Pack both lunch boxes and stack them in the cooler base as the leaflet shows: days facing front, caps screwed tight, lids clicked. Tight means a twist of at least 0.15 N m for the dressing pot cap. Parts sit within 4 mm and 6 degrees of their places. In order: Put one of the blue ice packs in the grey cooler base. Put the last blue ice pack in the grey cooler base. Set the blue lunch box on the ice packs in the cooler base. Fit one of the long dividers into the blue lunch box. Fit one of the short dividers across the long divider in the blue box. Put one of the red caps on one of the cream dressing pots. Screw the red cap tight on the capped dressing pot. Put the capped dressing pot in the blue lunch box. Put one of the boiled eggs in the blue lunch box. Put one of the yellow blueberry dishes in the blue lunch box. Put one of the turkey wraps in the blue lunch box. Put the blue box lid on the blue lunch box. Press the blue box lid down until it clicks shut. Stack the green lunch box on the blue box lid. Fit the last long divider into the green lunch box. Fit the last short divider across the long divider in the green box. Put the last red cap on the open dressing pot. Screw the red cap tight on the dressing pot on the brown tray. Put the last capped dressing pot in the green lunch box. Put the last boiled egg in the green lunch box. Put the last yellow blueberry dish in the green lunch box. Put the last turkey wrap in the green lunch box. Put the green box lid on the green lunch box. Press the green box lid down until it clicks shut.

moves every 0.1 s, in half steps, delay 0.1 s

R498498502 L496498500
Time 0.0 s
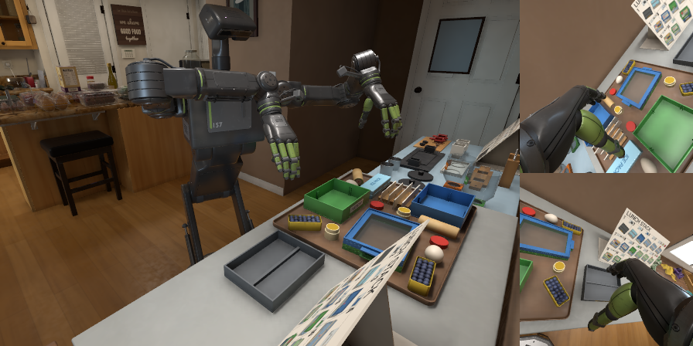C523 R517570427500600500541500409096t515488623i521606624m504606625r487607622l472604602e438516414 L591555471501600500459501591096t515512623i521394624m504394625r487393622l472396602e592543560

R498492502 L496492500
R496478500e502482500 L498478502e500484500
R496462500e502464500 L498460502e500472496
R498452500e502454500 L498450500e500454500
R498450500e502454502 L496448500e500446502
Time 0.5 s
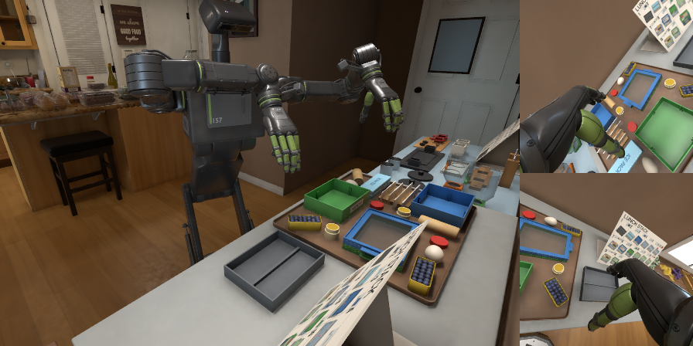C523 R517564427500600500541500409096t515488623i521606624m504606625r487607622l472604602e438512414 L591550471501600500459501591096t515512623i521394624m504394625r487393622l472396602e592538560

R496450502e502456502 L496450500e500448504
R496460502e502462500 L496460500e500466498
R496476502e504472498 L498476502e502492492
Le500504494
Re502500500 Le500504498
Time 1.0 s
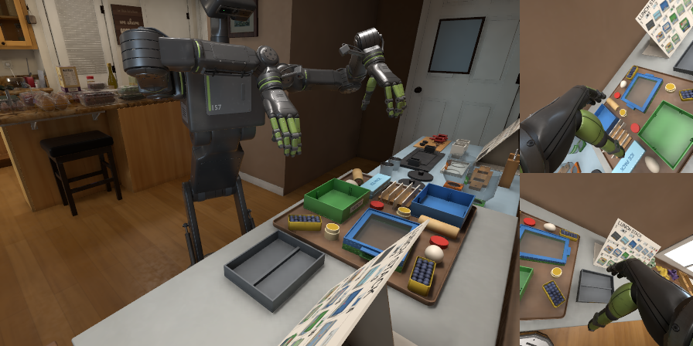C523 R517554427500600500541500409096t515488623i521606624m504606625r487607622l472604602e438501414 L591540471500600500459501591096t515512623i521394624m504394625r487393622l472396602e592527560

hold
hold
L496494502
hold
Li501500500r500508501l500501501
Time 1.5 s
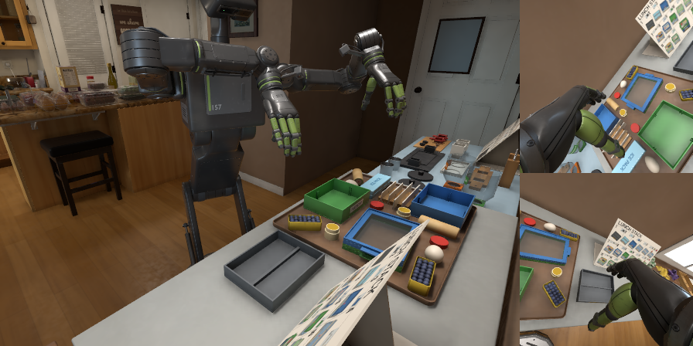C523 R517554427500600500541500409096t515488623i521606624m504606625r487607622l472604602e438501414 L591540471501600500459501591096t515512623i521394624m504394625r487393622l472396602e592528560

Li502500500m501500500r500538496l502520507
Lm502500500r502563471l505552498
Li502500500r502553450l507562471
Lr502525452l505540452
Lr501504474l502513464
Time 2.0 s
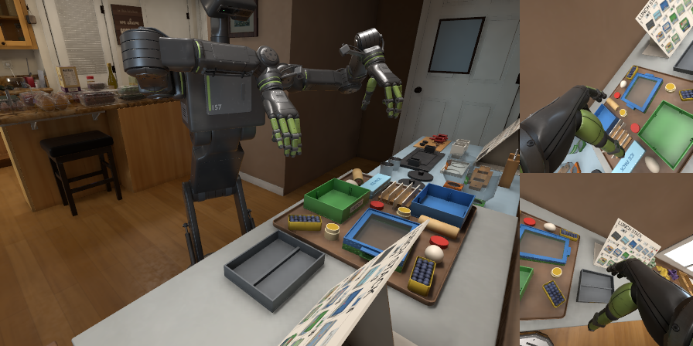C523 R517555427500600500541500409096t515488623i521606624m504606625r487607622l472604602e438501414 L591540471501600500459500591096t515512623i524395624m506394625r489459583l478458588e592528560

Ll500500483
Lr500500498
R486500496 L500506506t500489501i500515501m500512500r500500498l500499497
R464504485 L506522512500496500500t500488501
R439508472502500500500 L511540520500492500500t500486501i500512500m500512500
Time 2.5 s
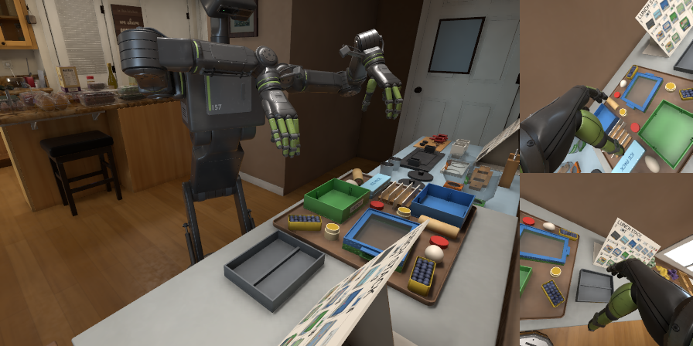C523 R515555426500600500541500409096t515488623i521606624m504606625r487607622l472604602e437501414 L592542472500600500458501591089t515506624i524404626m506401625r490460566l478461560e592530559

R419512460 L515554526500490500500t500495500m500505500
R405514455502500500500 L519562531500488498500t500494500i500503500m500505500l501500500
R401516455 L523566535502486498500t500499500i500501500m500501500
R403516455502500502500 L523570539502486500500t500492500i500504500m500504500r500500499l501500499
R403516453 L525572539502488500500t500498500i500501500r500500501l500500499
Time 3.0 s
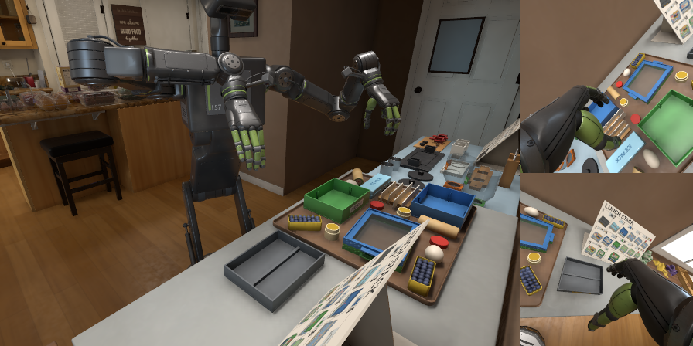C523 R492559414500600501541501409096t515488623i521606624m504606625r487607622l472604602e412505411 L598558479500600499449501586070t515496624i524412625m506410625r490460566l479461560e585557558

R403514453502500502500 L525572537502488498500t500493500i500503500m500504500r500500499
R403516453 L525570535502486498500t500502500i500499500m500501500r500500501l500500501
R403516453502500500500 L525570535500486498500
R403516453504500500500 L525572537500486500500i500498500
R403514453e408518555 L523572537502486500500
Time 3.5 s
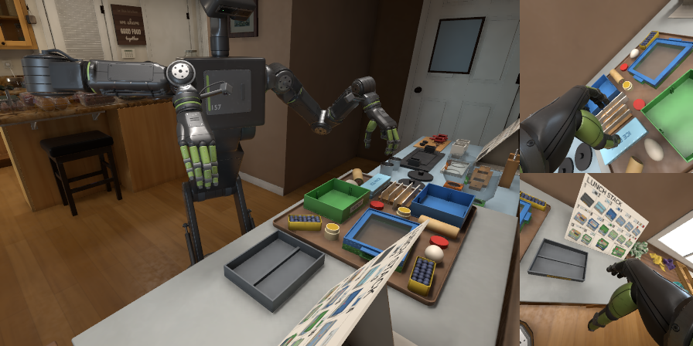C523 R466564401499600503541503409096t515488623i521606624m504606625r487607622l472604602e381513418 L605578489500600499438501579065t515493625i524413625m506413625r490460566l479461560e570573565

R403514453 L523570537502488498500
R403514453502500502500 L523566535500488498500
R403516453 L523562531500488500500
R413516455 L519556527500490500500
R427512464 L515546522500492498500
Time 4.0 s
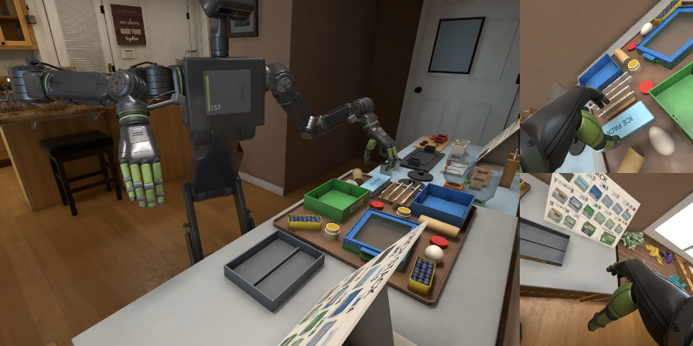C523 R439569388498600505541506409096t515488623i521606624m504606625r487607622l472604602e360519433 L612597498500600500430500571066t515494624i524412625m506413625r490460567l479461560e556581571

R445508474502502500500 L511534518500494498500
R464504483 L508522512500496500500
R482502489 L506512506
R494500496 L502504504500498500500
L500500502
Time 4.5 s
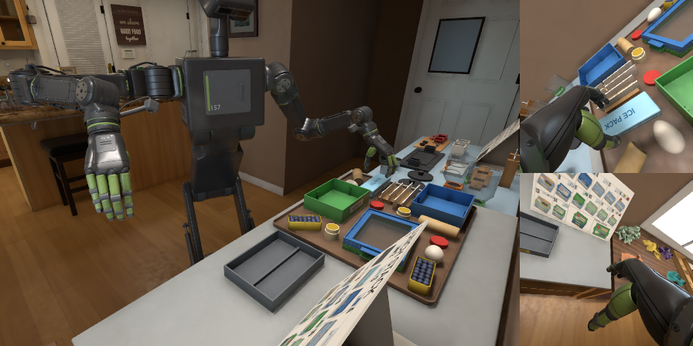C523 R428571382498600506541507409096t515488623i521606624m504606625r487607622l472604602e353521440 L614604501500600500427500568066t515494624i524412625m506413625r490460567l479461560e551583572

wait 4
R500496502 L500496500
hold
hold
hold
L498516496t500499500i500501500
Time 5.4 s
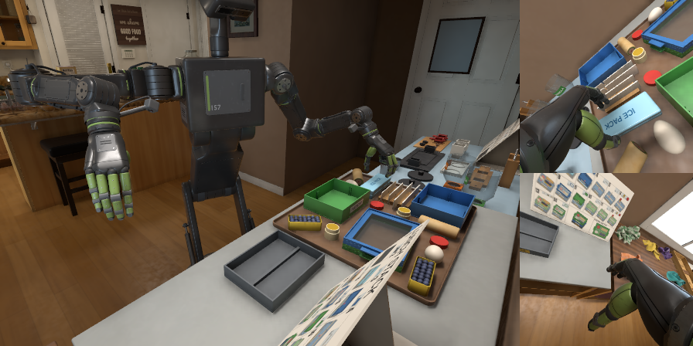C523 R428570382498600506541507409096t515488623i521606624m504606625r487607622l472604602e353521441 L614604501500600500426500568066t515494624i524412625m506413625r490460567l479461560e551583572

L496534490
L496542492
L498540496
L498530498
L500518500
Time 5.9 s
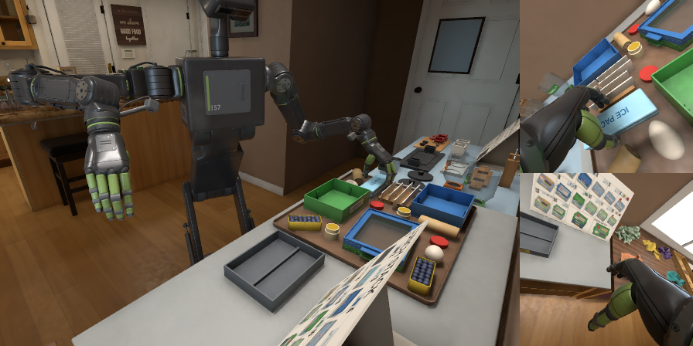C523 R428570382498600506541507409096t515488623i521606624m504606625r487607622l472604602e353521441 L614613500500600500426500568065t515493624i524413625m506413625r490460567l479461560e548586571

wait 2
Lm501500500
hold
Lt500495500i500505500m500505500
hold
Li500505500m500505500
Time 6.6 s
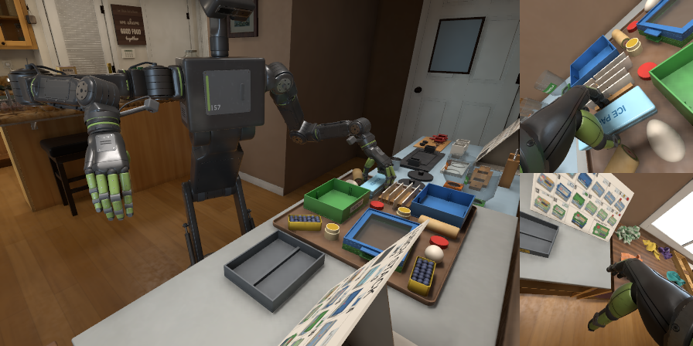C523 R428570382498600506541507409096t515488623i521606624m504606625r487607622l472604602e353521441 L614615500500600500426500568063t515492624i524414625m507414625r490460567l479461560e547586571

Lt500496500i500505500m500505500
Lt500496500i500505500m500505500
Lt500501500i500501500m500501500
Lt500490499i499504500m500504499r500500498l500500499
Lt501478497i499509499m500509498r500500497l501500497
Lt502470494i499514498m500513496r500500497
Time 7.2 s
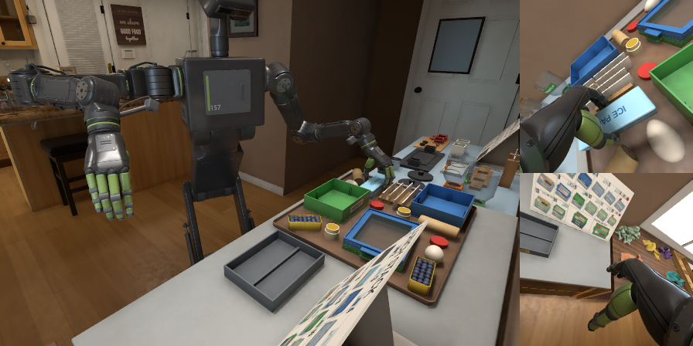C523 R428570382498600506541507409096t515488623i521606624m504606625r487607622l472604602e353521441 L614615500500600500426500568053t515489624i524420625m506420625r490460566l479461560e547586571

L500488500m500513496r500500497l501500497
L498472500t502470493i499516497m499516496r500500497l501500497
L496450494r500500497
L488436484r500500497l500500498
L471432461502502502500r500500497l500500498
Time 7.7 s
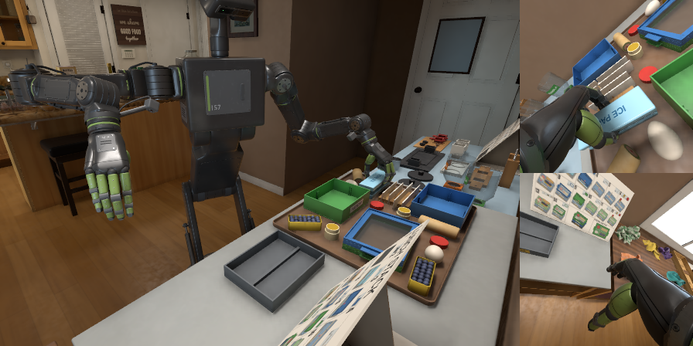C523 R428570382498600506541507409096t515488623i521606624m504606625r487607622l472604602e353521441 L614610499500600500426500568050t515486624i524421625m506421625r490460561l479461555e549585571

L456438439504502504500
L444458424504500504500r500499498l500499498
L436476418504500504500
L432484416504500504500
L432486416502500504500r500499499l500499499
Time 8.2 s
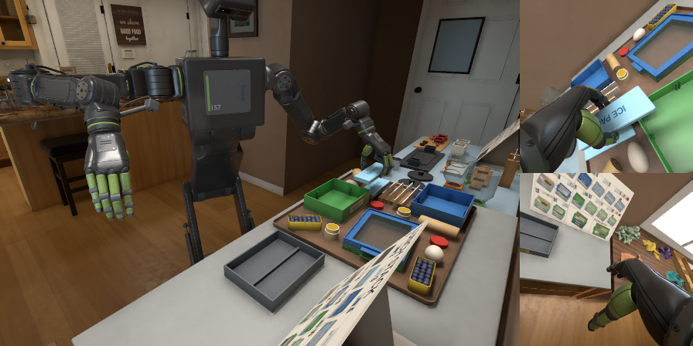C523 R428570382498600506541507409096t515488623i521606624m504606625r487607622l472604602e353521441 L601597483498600503427496568050t515486624i524421625m506421625r490460558l479460552e560584561

L430488416502502504500
L428490418504502506500
L428492420504500506500t503470493r499499499l500499499
R500498502 L426492420504500504500
L426494422502502504500
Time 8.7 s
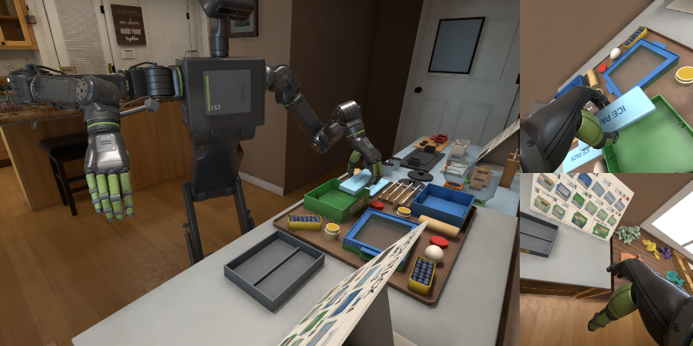C523 R428570382498600506541507409096t515488623i521606624m504606625r487607622l472604602e353521441 L582595460493600506427491568050t515486624i524421625m506421625r490459557l478459551e565587537

L424494424502502504500
L424496426504500506500
L422498426
L420500428502500504500
L420500432504502504500
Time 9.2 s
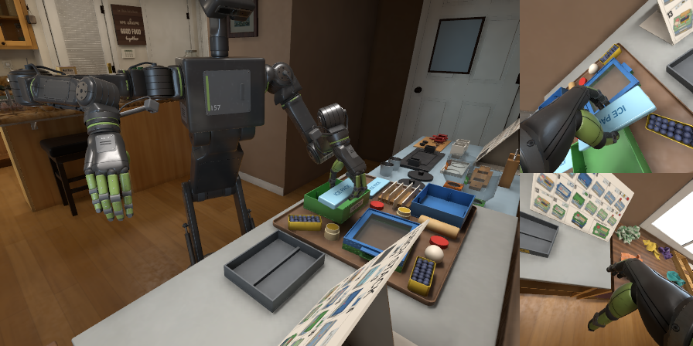C523 R428571382498600506541507409096t515488623i521606624m504606625r487607622l472604602e353521441 L561594438489599510427486567050t515486624i524421625m506421625r490458556l478458551e558588511

L418500432504502504500
L418502434502500506500e466478431
L418504436502500506500e488464438
L418506438502500504500e494456436
L416508438502500504500e488452434
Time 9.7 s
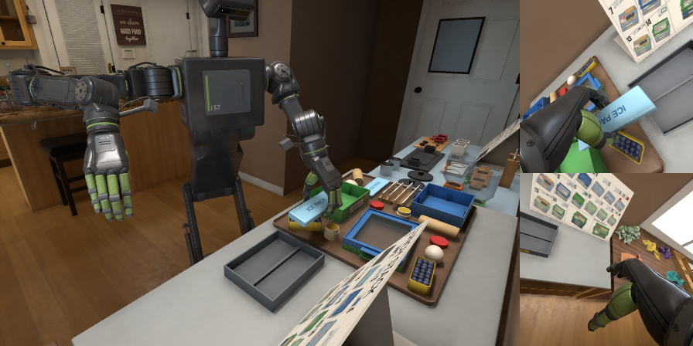C523 R428571382498600506541507409096t515488623i521606624m504606625r487607622l472604602e353521441 L538596418485598514429480567050t515486624i524421625m506421625r490458556l478458551e549583491

L416510440502500506500e482448433
L416510440502500506500e474444433
L418510442502500504500e468442437
L429510452502500504500e466446445
L443508462502500504500e469454457
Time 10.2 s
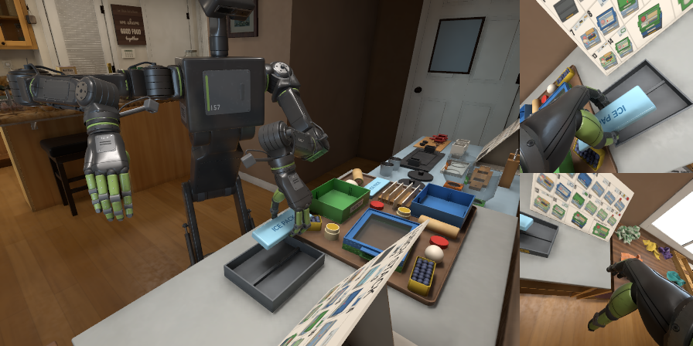C523 R428571382498600506541507409096t515488623i521606624m504606625r487607622l472604602e353521441 L515599400482597517429475566050t515486624i524421625m506421625r490458556l478458551e543568473

L461504475500500504500e477468471
L478500485e483478479
L492498494
L498498502500500502500
L500496504
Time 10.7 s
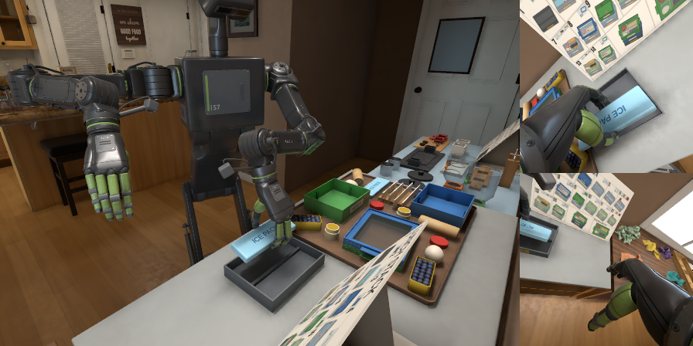C523 R428570382498600506541507409096t515488623i521606624m504606625r487607622l472604602e353521441 L505601393480596518430473566050t515486624i524421625m506421625r490458556l478458551e538561466

hold
Lt501470493r500499499
hold
hold
hold
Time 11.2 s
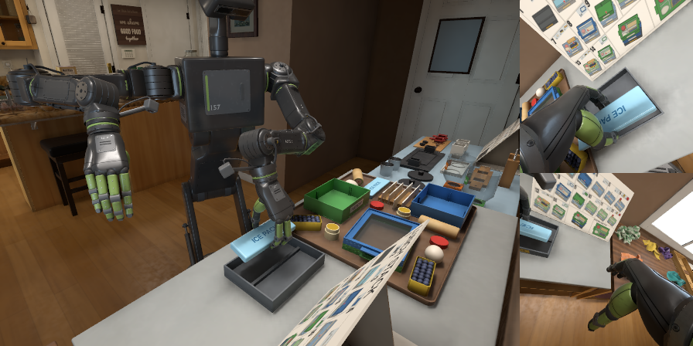C523 R428571382498600506541507409096t515488623i521606624m504606625r487607622l472604602e353521441 L505601393480596519430473566050t515486624i524421625m506421625r490457556l478458550e538561466

hold
L504510506500498502500e506498500
L506526508500496504500e514498502
L508534508
L506538506500498502500
L502542504e496508504
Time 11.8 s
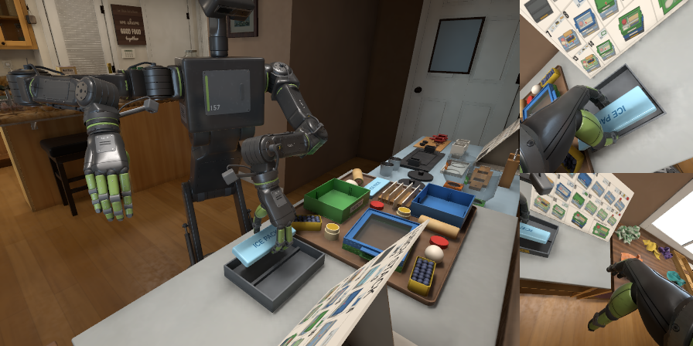C523 R428571382498600506541507409096t515488623i521606624m504606625r487607622l472604602e353521441 L506606394478596518429471565050t515486624i524421625m506421625r490457555l478458550e540561467

L500538502e500498498
L502524502e500496498
L502512502e496500498
hold
hold
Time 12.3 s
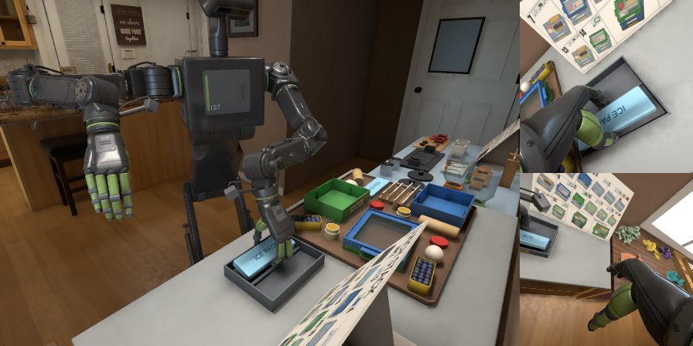C523 R428570382498600506541507409096t515488623i521606624m504606625r487607622l472604602e353521441 L506615394477596518429471564050t515486624i524421625m506421625r490457555l478458550e540563468

hold
hold
Lt501485498i499508499m500508499
Lt501500500i500501500m500501500
Lt500502500i500498500m500498500
Lt500503500i500496500m500496500
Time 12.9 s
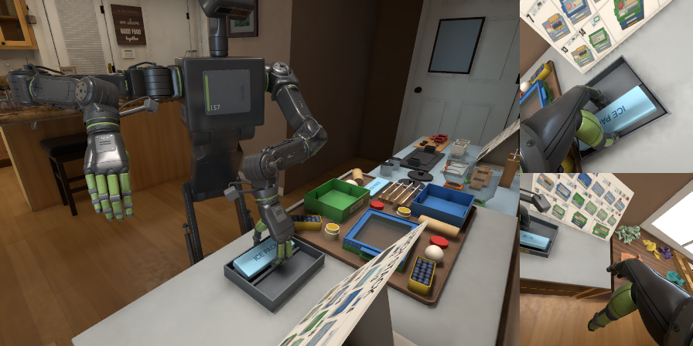C523 R428571382498600506541507409096t515488623i521606624m504606625r487607622l472604602e353521441 L506616394477596518429471564053t515488624i524421625m506420625r490457555l478458550e540563468

Lt500502500i500496500
Lt500502500i500498500m500499500r500501502l500501501
hold
hold
Lr500500501l501500501
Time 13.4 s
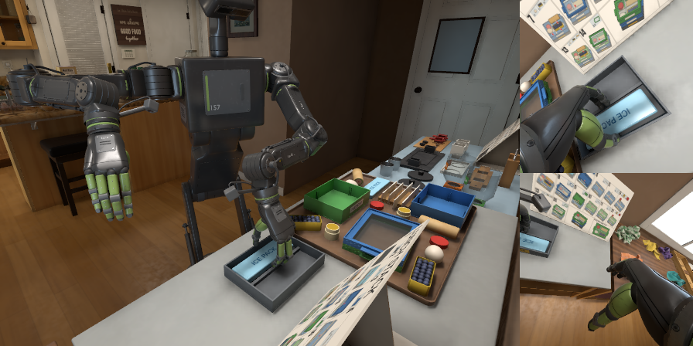C523 R428571382498600506541507409096t515488623i521606624m504606625r487607622l472604602e353521441 L506615394477596518429471564058t515491624i524417625m506417625r490458557l478459552e540563468

hold
L502494504
L502488504
L500476502r500500502l500501502
L500460502t500499500r500501504l500500503
L502456502l500501503
L502462502r500500504l500500503
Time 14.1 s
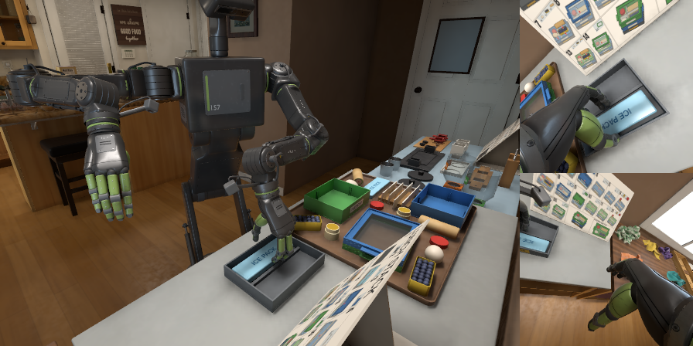C523 R428571382498600506541507409096t515488623i521606624m504606625r487607622l472604602e353521441 L506611394477596518429471564058t515491624i524417625m506417625r490459560l478459554e541561467

L502474502t500499500
Lr500500502l500500502
L500496504t500499500r500500502
Ll500500501
Lr500501501l501500501
